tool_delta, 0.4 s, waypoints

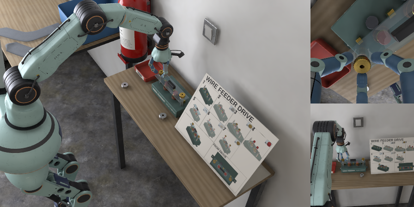R 38 1240 1357, 0 100 -1, -63 0 -77, 33, tips 0 -25 147, 21 12 147, -21 12 146. Base. Camera 1361, 0 73 68, 100 -1 0

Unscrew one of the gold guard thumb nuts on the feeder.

R500500500500500495488t500507500i495497500m504498501 B499500500
